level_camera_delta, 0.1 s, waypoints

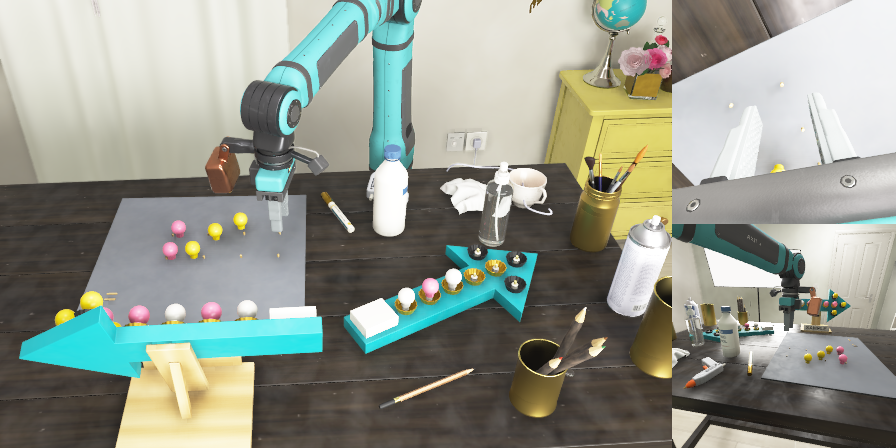R -108 729 990, 1 100 0, -15 0 -99, 40. Camera 834, 0 60 80, 100 0 0

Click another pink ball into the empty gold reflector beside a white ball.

R426505526500501501500
